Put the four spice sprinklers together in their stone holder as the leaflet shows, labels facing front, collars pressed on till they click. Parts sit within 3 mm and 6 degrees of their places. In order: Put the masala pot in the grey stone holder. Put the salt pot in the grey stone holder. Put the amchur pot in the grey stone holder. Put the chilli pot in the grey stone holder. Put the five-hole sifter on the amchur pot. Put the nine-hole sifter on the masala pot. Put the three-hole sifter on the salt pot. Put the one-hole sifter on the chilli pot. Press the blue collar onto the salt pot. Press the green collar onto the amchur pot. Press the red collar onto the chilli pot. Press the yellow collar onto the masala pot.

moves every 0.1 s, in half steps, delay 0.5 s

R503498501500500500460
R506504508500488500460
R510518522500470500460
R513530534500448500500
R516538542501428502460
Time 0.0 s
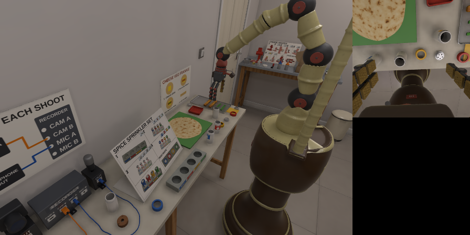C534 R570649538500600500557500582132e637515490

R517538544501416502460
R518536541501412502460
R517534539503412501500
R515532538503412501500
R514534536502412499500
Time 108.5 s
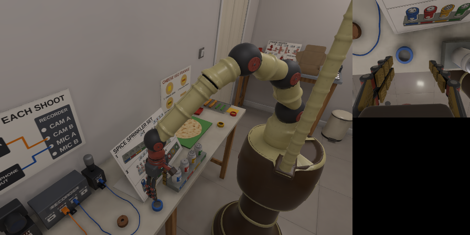C534 R480687383501600501557498582078e558552412

hold
R502514499498500501488
R502532496
R505538497
R503530498
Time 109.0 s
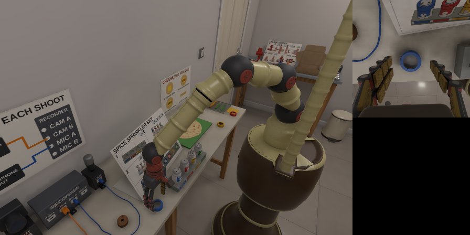C534 R479698380500600500557500582079e553559410

R504516499
R504504502
hold
R503494501501500502460
R503496501500500500460
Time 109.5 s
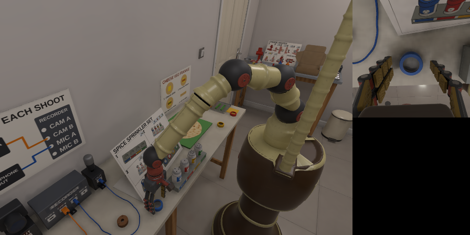C534 R479704380500600500557500582077e552562409

R503496501500500500460
R501496502500500500460
R503494501500500500490
R503496501500500500490
R503496501500500500490
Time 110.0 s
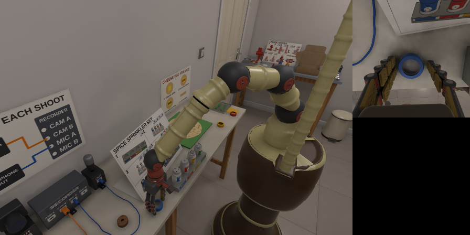C534 R479706380500600500557500582063e551564409

hold
hold
hold
hold
hold
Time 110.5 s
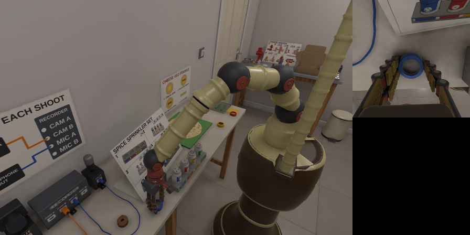C534 R479706380500600500557500582050e551564409

hold
R503494501
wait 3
R503470501
R503442501
R503418501
R508414505
R510408512498500497500
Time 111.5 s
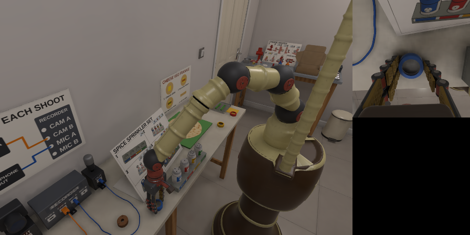C534 R479706380500600500557500582050e551564409

R519410526495500492500
R537424552491500487500
R555442576488500482500
R566458593487500480500
R568468597489500479500
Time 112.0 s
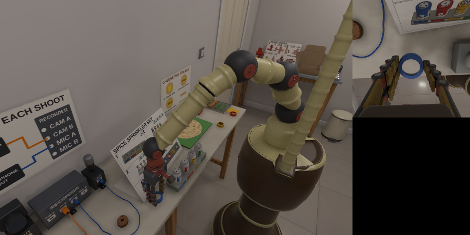C534 R479689380500600499557501582050e556555411

R564486590490500480500
R554502575493500486500
R536518548
R521526525499500496500
R508518509
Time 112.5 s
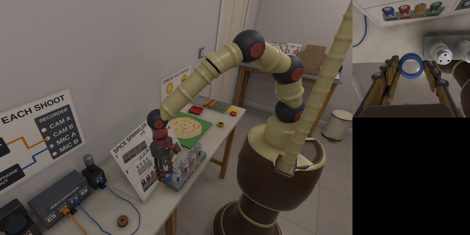C534 R491673398512599490557501582050e564541424

hold
hold
hold
hold
hold
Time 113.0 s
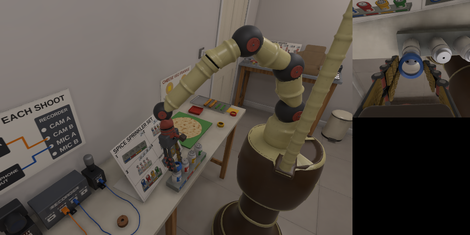C534 R501677412522596485557500582050e565539433

R503504501
R501510502501498502500
R501514502
R499512503
R501510502
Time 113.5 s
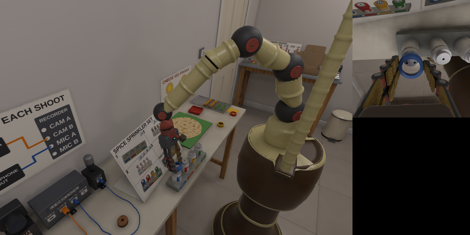C534 R501677412521597485557500582050e565540433

R503506501
R508504497501500502500
R509500496502500503500
R509498496505500508500
R508498497508500512500
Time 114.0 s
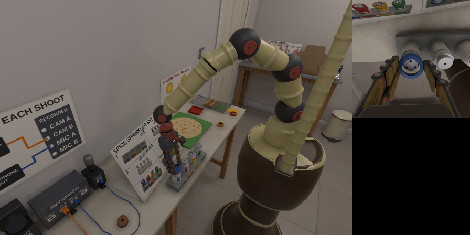C534 R500680412521597486556500583050e563541433

R508500497509500513500
R506500498510500515500
R506502501512500514500
R504502499510500515500
R504504499509500513500
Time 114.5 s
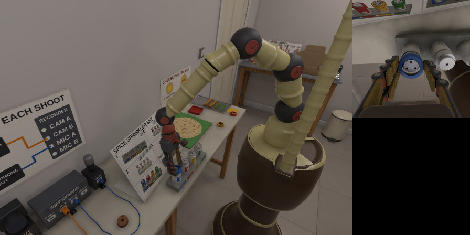C534 R501682411517598488556500583050e564541432

R504506499508500512500
R504510499504500507500
R504514499502500503500
R503516501
R503520501
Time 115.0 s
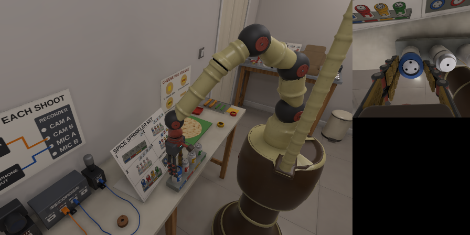C534 R502683411504600497557500582050e570538429

hold
hold
R506518501
R506518501
R506516501
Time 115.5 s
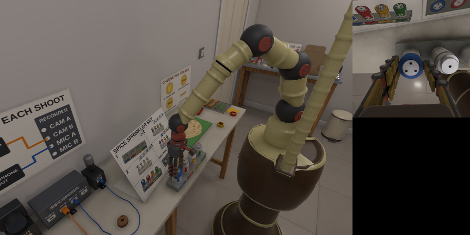C534 R502685411499600500556500583050e571538427

R506508501
R506500501
R506492501
R506486501
R506484501
hold
R506494501
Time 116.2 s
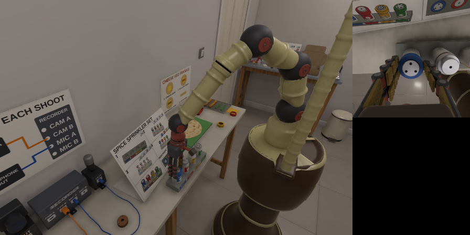C534 R501686411499600500556500583050e570538427

hold
R504498499
R504504499
R504508499499500498510
R503506501
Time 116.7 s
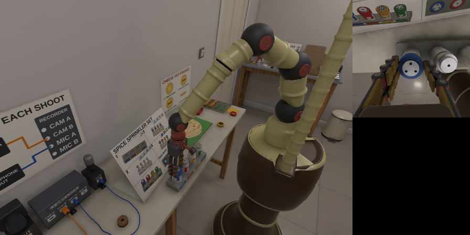C534 R502684411499600500557500582050e572537428

hold
hold
hold
hold
hold
hold
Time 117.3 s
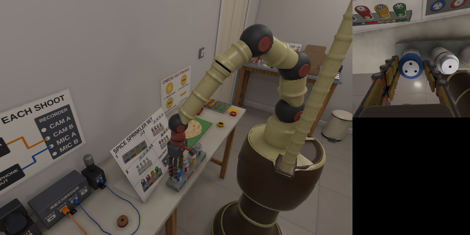C534 R502686411500600500557500582050e571538427

R503470501
R503442501
R502418503
R503410508500500500519
R493404519500496500500
R486406530502490499500
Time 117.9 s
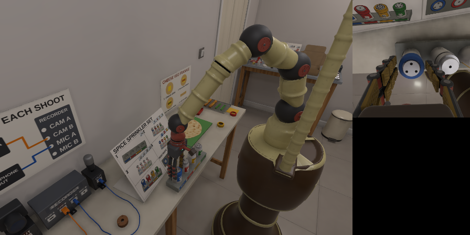C534 R502686411500600500557500582060e571538427

R477412549502484499500
R469420566500480500500
R459434584500476500500
R453448596502474499500
R450458602502470499500
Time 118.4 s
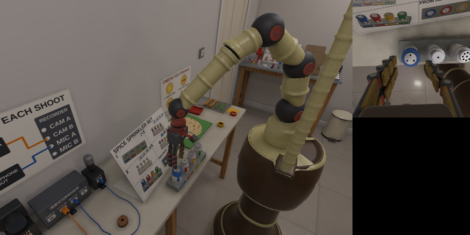C534 R501666413499600500556501583060e581529431

R447462606503468501500
R449464608503466501500
R449464608501464502500
R449466608501464502500
R449466608503464501500
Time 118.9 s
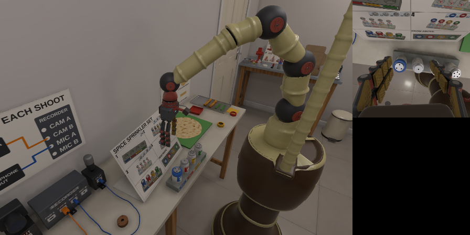C534 R491647431500600499539501592079e583525439

R450466607503464501500
R449466608501464502500
R450474607502466503500
R451486604502468503500
R453510596501470509500
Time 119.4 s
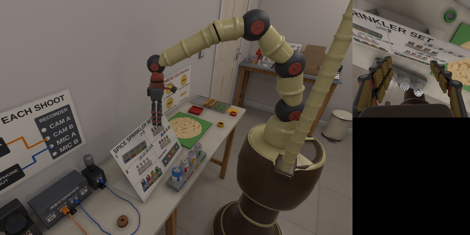C534 R476638459500600499507501600079e574529450

R458536585498472516500
R471562565495476518500
R481576544495480518500
R491586523495482515500
R495588508497484514500
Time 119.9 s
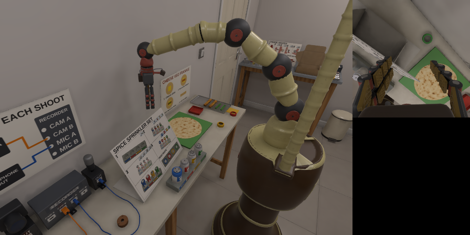C534 R462632488500600499475501597079e562538462

R500590500498488508500
R502590499
R503588498499498503500
R503586498
R504586499
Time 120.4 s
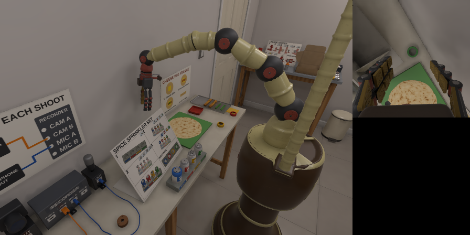C534 R453649504488599493454501589079e557548473

R504584499
R504584499
R504580499
R503562501
R503542501
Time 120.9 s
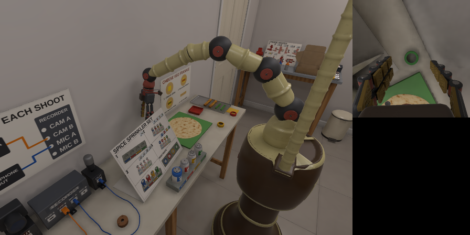C534 R453673504485599491449500586079e552557476

R503518501
hold
hold
hold
R506514501500500500488
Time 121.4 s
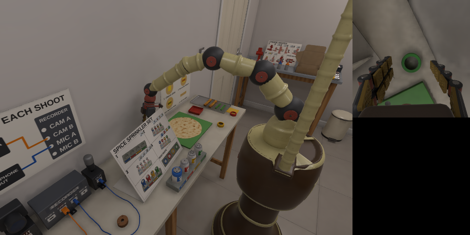C534 R453695504485599491449500586079e546568478

R507530503
R506538501
R503528501
R504516499
hold
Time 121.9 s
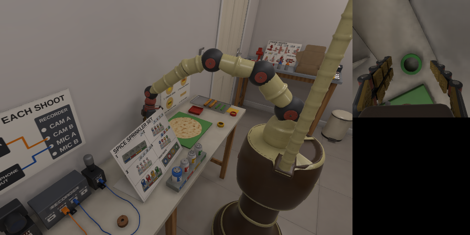C534 R453698504485598491449500586079e546570478

hold
R504496499500500500460
R503498501500500500460
R503496501500500500460
R503496501500500500460
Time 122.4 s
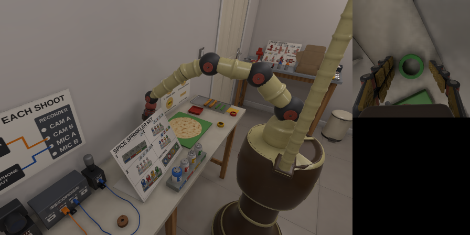C534 R454706504485598491449500586070e544575479

R503496501500500500460
R503496501500500500490
R503496501500500500490
R503496501500500500490
hold
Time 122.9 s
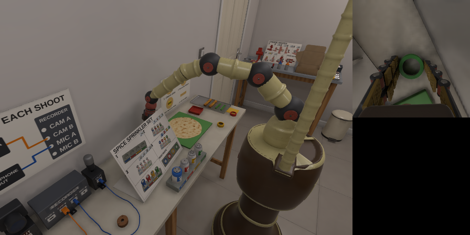C534 R454706504485599491449500586051e544575479

hold
hold
hold
R504470499
R504442499
R502416499
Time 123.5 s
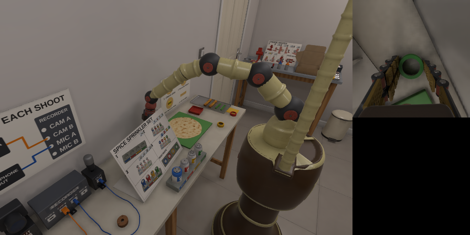C534 R453706504486599491449500586050e544575479

R504410499500500500500
R503406501
R503408501
R503406498
R505402497499502498500
R509400492501508497500
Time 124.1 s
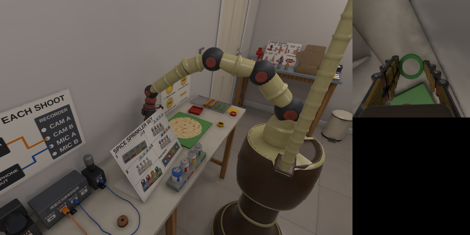C534 R454694504485598492449500586050e547569478

R513400487501516494500
R519398478503524491500
R526396466504530488500
R536402450505534485500
R545408437503536486500
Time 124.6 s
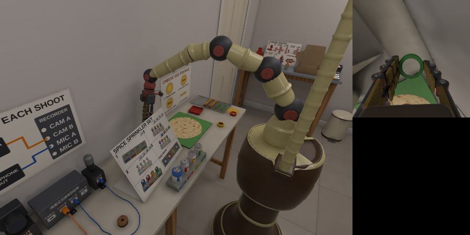C534 R454669503485599492450500587050e553555475

R547422433501534487500
R545438437501528487500
R535456451501518490500
R524470467499510496500
R513484484
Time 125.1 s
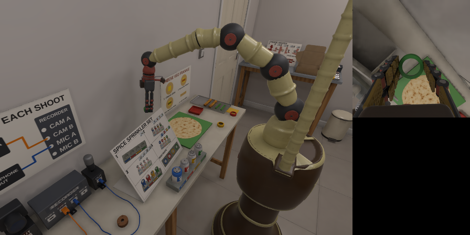C534 R460644494493600498474500596050e561542467

R508492495499502498500
R504498499
hold
hold
hold
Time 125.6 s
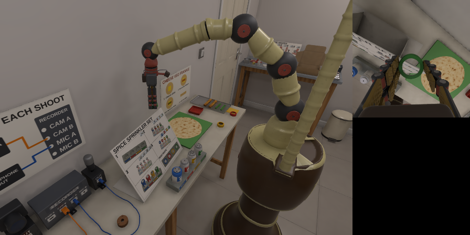C534 R469631481499600501492499600050e569533459

hold
R506496498
hold
hold
hold
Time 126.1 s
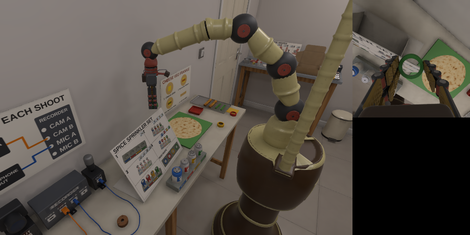C534 R469631481500600500492500600050e569532458

B498497500
B491490500
B481480500
B472470499
R514488503 B465463499
B461459499
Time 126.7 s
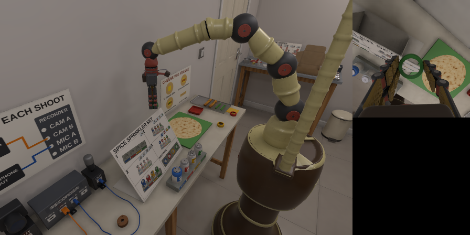C534 R469631481500600500492500600050e569532458

B461459499
B465463499
B471469500
B479477500
B489488500
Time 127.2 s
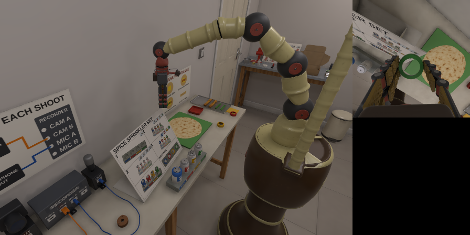C534 R486631485500600500492500600050e586531462

hold
hold
hold
hold
hold
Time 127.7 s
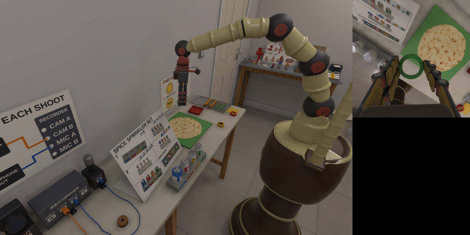C534 R510631490500600500493500600050e608533467

hold
hold
hold
hold
hold
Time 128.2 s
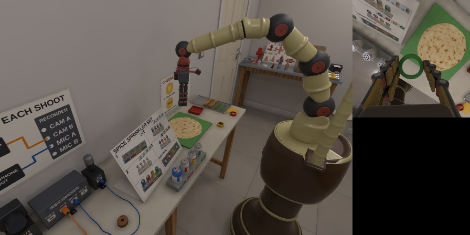C534 R510631490500600500493500600050e610532467

R518516483500508500500
R531538463499516498500
R544562440499528496500
R551574428499540496500
R555586423498546494500
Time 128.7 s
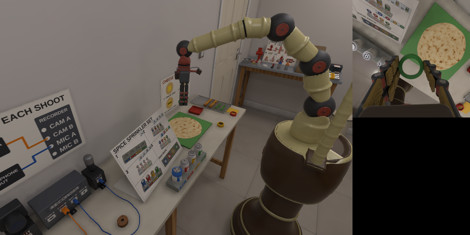C534 R510631491500600500493500600050e610532468

R554584426497548495500
R552584430497546495500
R550580434497542495500
R544578443497536495500
R536572452496528498500
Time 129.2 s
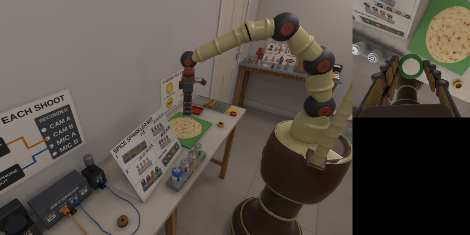C534 R518644479503600500513500599050e612531463

R525558469497516499500
R516542485
R508518494
R504504499
hold
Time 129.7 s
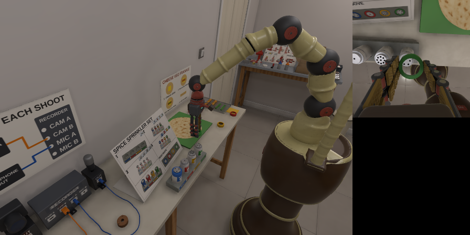C534 R531667461507600497551499586050e611534457

hold
hold
hold
hold
R501498502
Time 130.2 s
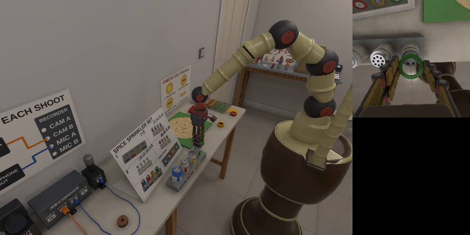C534 R534677456507600495557500582050e608537456

hold
R503496501
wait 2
R496504505500502500500
R490510507
R490514507
R496514505
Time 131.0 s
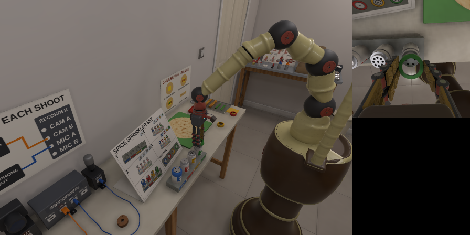C534 R534677457507600495556500583050e608538456

R502510503
R504506499
R508502497499500503500
R509500496502500503500
R509498496506500508500
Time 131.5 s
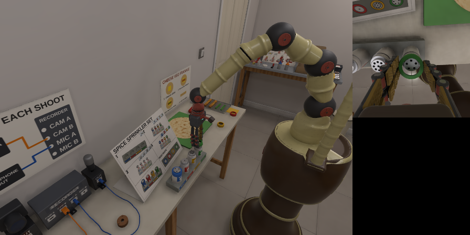C534 R532679457507600495557500582050e606540456

R507500496508500512500
R508500497509500513500
R506500498510500515500
R504500499512500514500
R504502499512500514500
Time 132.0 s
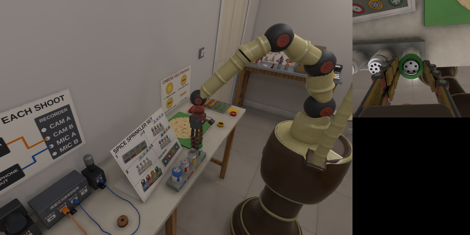C534 R532682457506600496557500582050e605540456

R506506498509500513500
R503506498509500513500
R504510499
R503512501
R503518501
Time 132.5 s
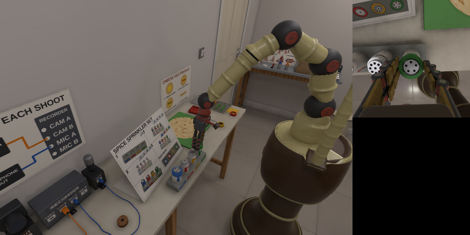C534 R533683457494600504557500582050e610537453

R503524501
R503526501
hold
hold
hold
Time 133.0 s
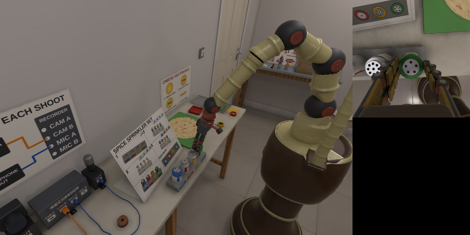C534 R533685456486598510557500582050e612537451

R507510500
R507500500
R507490500
R507484500
R506482501
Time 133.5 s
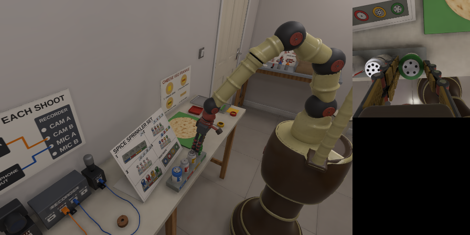C534 R533686456486598510558500582050e611538451

hold
hold
hold
R503504501
R503510501500500500510
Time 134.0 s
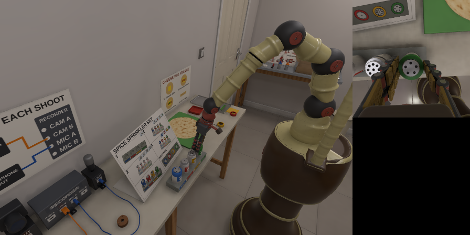C534 R533685456486599510557500582050e613537451

R503508501
hold
hold
hold
hold
